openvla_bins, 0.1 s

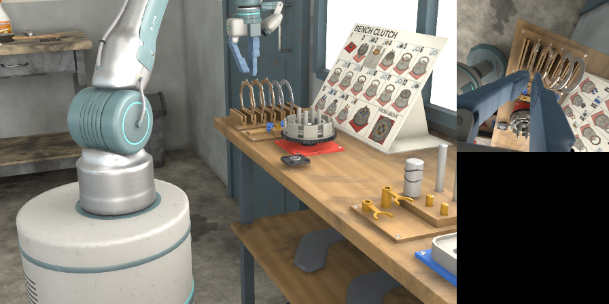R 63 -228 1617, 5 95 29, 93 -15 33, 8. Base. Camera 437, -3 -95 -31

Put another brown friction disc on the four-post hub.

128 128 129 129 129 128 25 128 128 128
